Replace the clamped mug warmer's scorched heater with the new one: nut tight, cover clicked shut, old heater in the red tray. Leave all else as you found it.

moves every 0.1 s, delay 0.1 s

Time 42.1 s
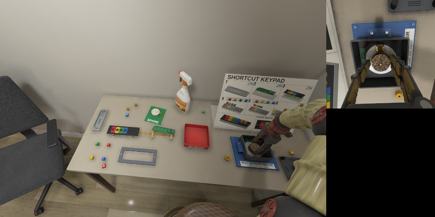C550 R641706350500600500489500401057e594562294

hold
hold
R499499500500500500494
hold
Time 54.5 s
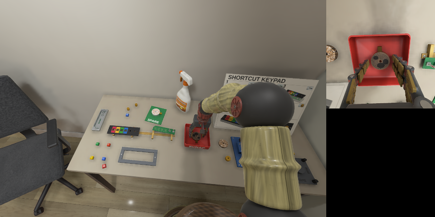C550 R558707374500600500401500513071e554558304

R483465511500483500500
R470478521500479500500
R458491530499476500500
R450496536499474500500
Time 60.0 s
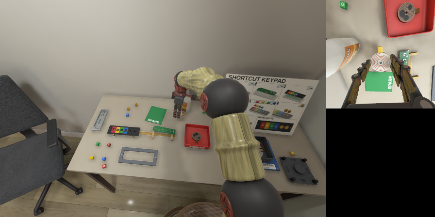C550 R531692406499600500475500403059e542566316

R559498470499498499500
R559498471499498499500
R560499471499498499500
R560499471
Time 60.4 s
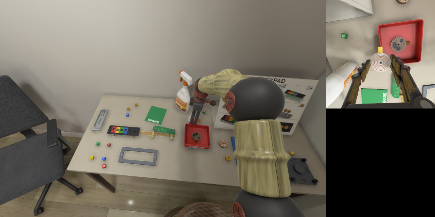C550 R556692394499600500478500402059e553559309

R560498471500498499500
R560498471
R560498470500498499500
R560498471
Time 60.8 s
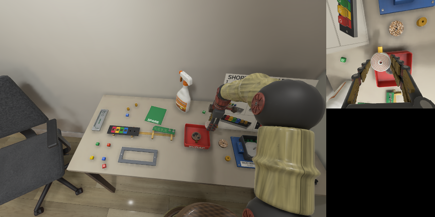C550 R577692383499600500480500402059e564555301

R559498471499498499500
R559498471499498499500
R560499470
R560499470500498498500
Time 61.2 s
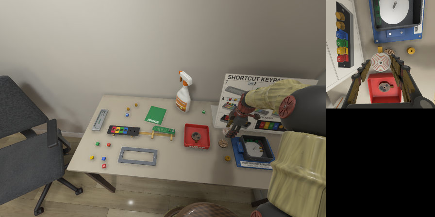C550 R605692369499600500483500401059e574553295

R560499470
R558499471499498499500
R550503475
R540508481499499499500
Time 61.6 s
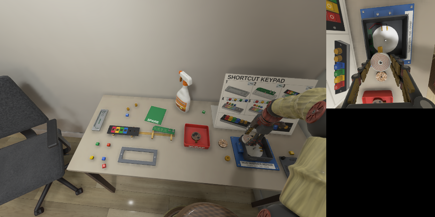C550 R630692356499600501486500401059e585554290

R523515489500499498500
R509519495
R501513499
hold
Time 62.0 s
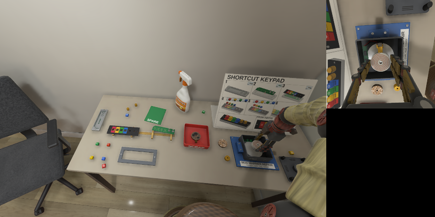C550 R641699351500600500487500401059e591558291

hold
hold
hold
hold
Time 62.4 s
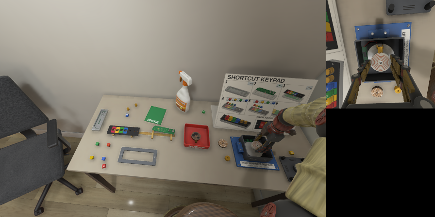C550 R641700351500600500487500401059e592558291

R498499500
R497499501
hold
hold
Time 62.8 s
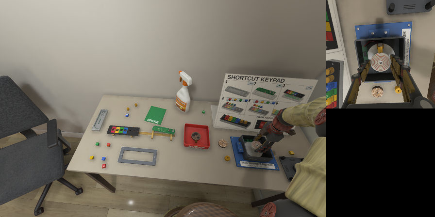C550 R641700351500600500487500401059e592559291

hold
R499499499
R498502499
R498503498500499500500
R499503499
R499503499500500500500
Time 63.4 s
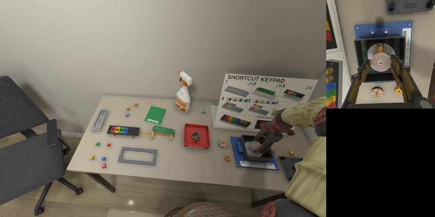C550 R641701351500600500488500401059e592559292

R499504499
R499503499
R499503499
R498503499
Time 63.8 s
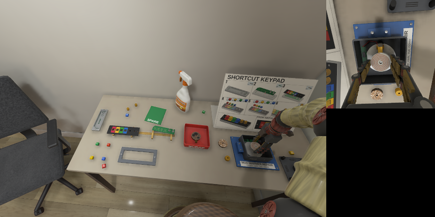C550 R641704351500600500488500401059e593560293

R498503499
R499503499
R499504499
R499504499
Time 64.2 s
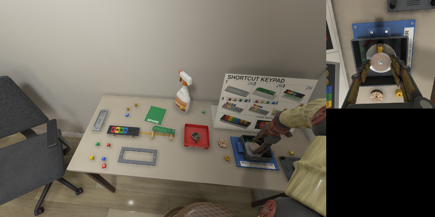C550 R641705351500600500488500401059e593561293

R499503499
R499503500
R499503499
R499503499
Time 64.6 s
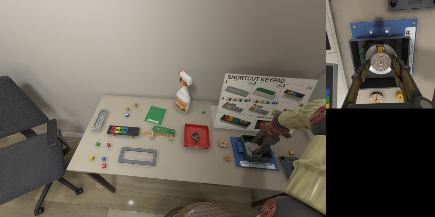C550 R641708351500600500488500401059e594563294

R499503499
hold
hold
R499498500
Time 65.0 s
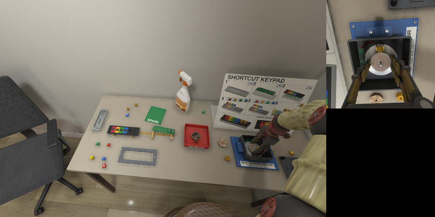C550 R641709351500600500488500401059e595563295

hold
R499498499500500500500
hold
R499498499500500500511
hold
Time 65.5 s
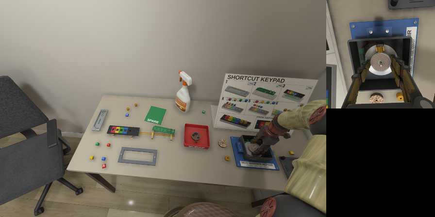C550 R641709351500600500488500401059e595563295

hold
hold
hold
hold
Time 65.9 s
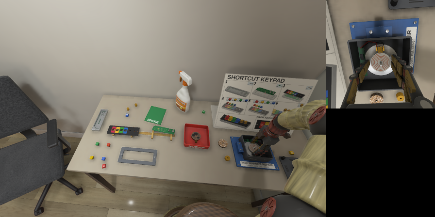C550 R641709351500600500488500401070e595563295

hold
hold
R498487499
R498474499
R496463500
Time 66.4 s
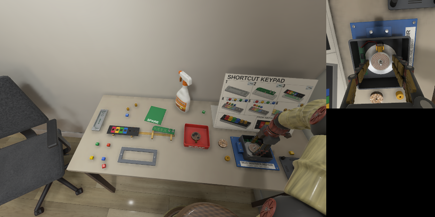C550 R640706351500600500488500401070e594563294

R490462500
R477471505
R462485509
R447495513
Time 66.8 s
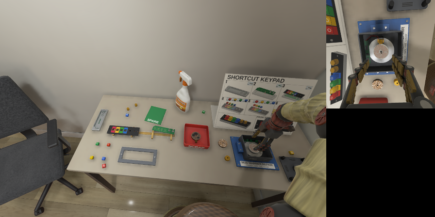C549 R634693353500600500488500401070e587555290

R439498515500499500500
R437501515
R440507514
R453521511
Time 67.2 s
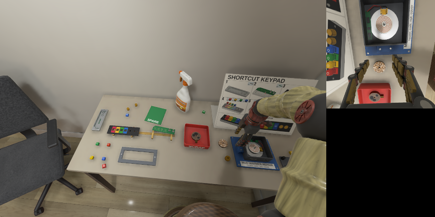C550 R610693359501600499489500401070e577552290

R469535506
R486537503
R496529500
R500515498501499501500
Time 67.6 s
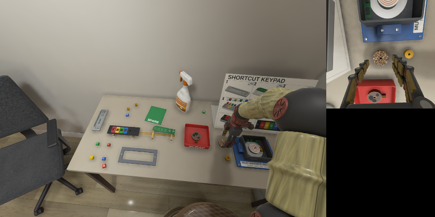C550 R598707362501600499489499401070e573557298

hold
hold
hold
hold
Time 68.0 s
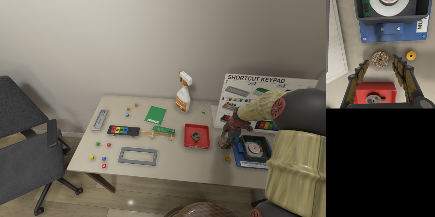C550 R598709362500600500490500401070e573559300

hold
R501499499
R502499499
hold
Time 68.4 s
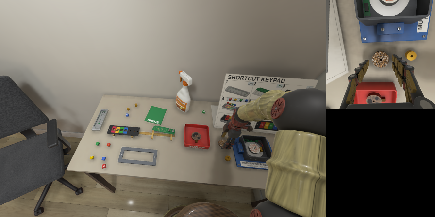C550 R598710362500600500490500401070e574559300

hold
hold
R500504499
R500510499500500500479
R500511499
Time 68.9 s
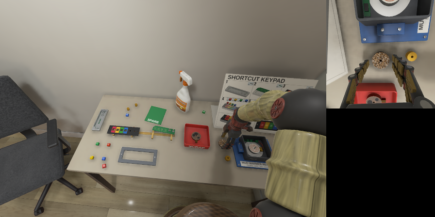C550 R599711362500600500490500401070e574559300

R500508500
R500503499
hold
hold
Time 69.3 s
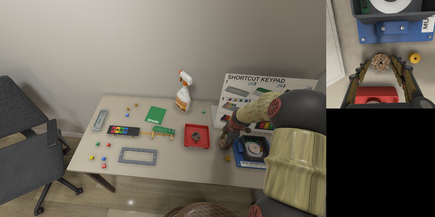C550 R599715362500600499490499401067e575562302

hold
hold
hold
R501485499
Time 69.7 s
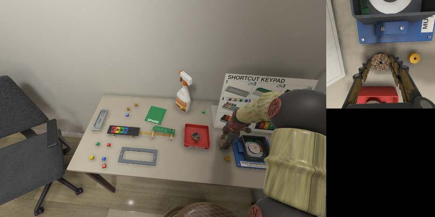C550 R599714362500600500490500401055e575562302

R503469498
R512455495
R524452491
R542462489
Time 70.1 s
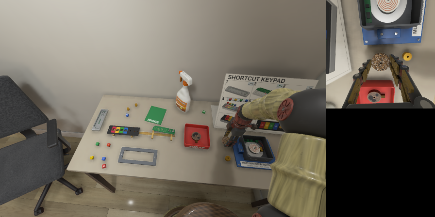C550 R602701361500600500490500401055e574556296

R556478486
R564491484
R565497483
R556503484
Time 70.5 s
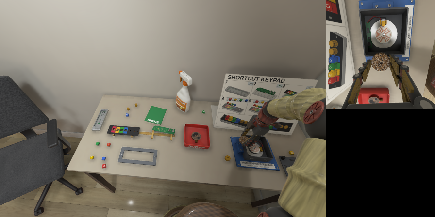C550 R625693355499600500490500401055e581553290

R544508487
R526516491
R511520496
R501514499
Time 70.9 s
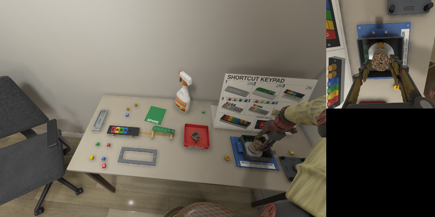C550 R641698351499600500490500401055e591557290

hold
hold
R499498498
hold
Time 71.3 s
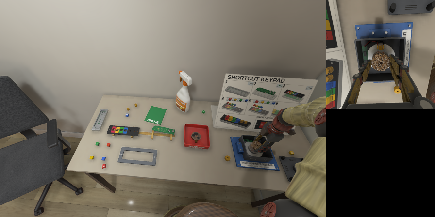C550 R641700351500600500490500401055e592559291

hold
hold
R498498500
hold
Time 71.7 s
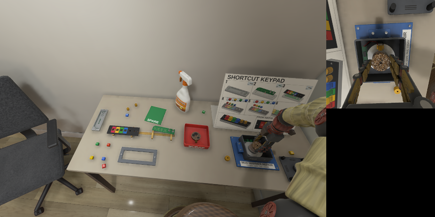C550 R641701351500600500490500401055e592559292

R498498499
hold
hold
R499499499
R499501499
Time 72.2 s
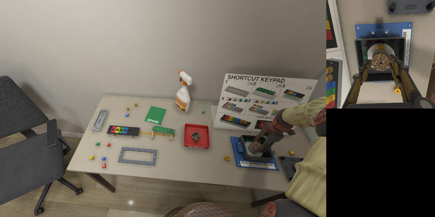C550 R641701351500600500490500401055e592559292

R499503499
R499504499
R499503500
R499503499
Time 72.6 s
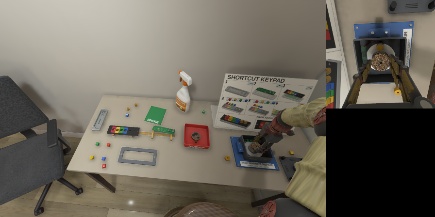C550 R641703351500600500490500401055e593560292

R499503499
R499503499
R499503499
R498504499
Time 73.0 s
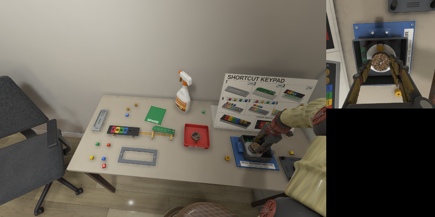C550 R641704351500600500490500401055e593561293

R498504499500500500511
R499503499
R499502499
hold
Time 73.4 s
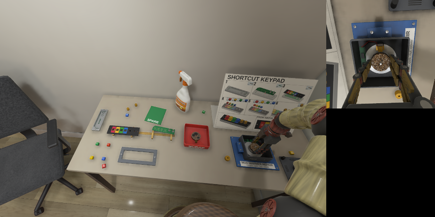C550 R641707351500600500490500401055e594562294

hold
hold
hold
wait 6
R498485499
